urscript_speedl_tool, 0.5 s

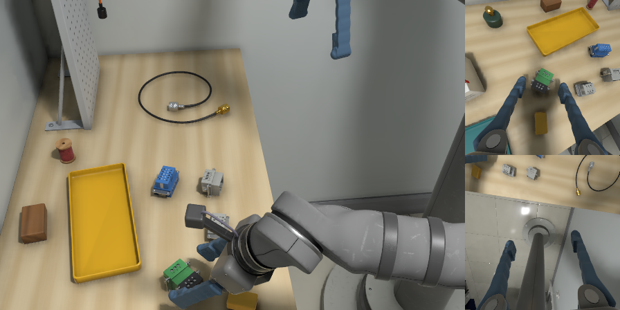R 147 440 764, 0 100 0, -40 0 92, 124. L -54 679 444, -53 80 29, 42 -5 90, 74. Camera 731, 0 69 72, 100 -1 0

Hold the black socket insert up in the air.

speedl(in_tool([0.000, 0.000, 0.000, 0.00, 0.00, 0.00]), a=5) # right
rq_move(0) # right
speedl(in_tool([-0.009, -0.013, -0.006, -0.25, 0.10, 0.43]), a=5) # left
rq_move(102) # left
